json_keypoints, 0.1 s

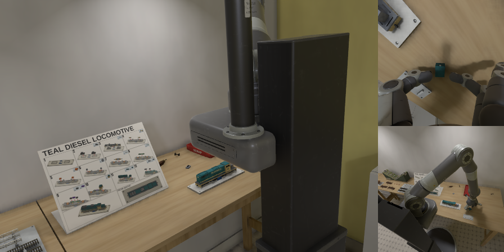R 416 -334 33, 0 0 -100, 77 -64 0, 36, tips 0 -31 158, 30 123 159, 0 28 160, -30 124 157. Base. Camera -531 580 596, 82 -50 -29, -54 -84 -9
{"arm": {"points": [416.3, -333.9, 153.1, 394.7, -316.0, 33.2, 437.8, -351.7, 33.1], "thumb": [0.0, -30.8, 158.1], "index": [30.3, 122.9, 158.6], "middle": [0.0, 28.5, 160.3], "ring": [-30.3, 124.3, 157.3]}, "base": [0.0, 0.0, 0.000]}

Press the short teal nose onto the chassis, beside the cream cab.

{"arm": {"points": [416.4, -332.8, 142.8, 398.7, -318.2, 22.8, 434.1, -347.5, 22.8], "thumb": [0.0, -26.4, 158.1], "index": [30.3, 125.3, 156.4], "middle": [0.0, 23.6, 160.3], "ring": [-30.3, 124.4, 157.2]}}
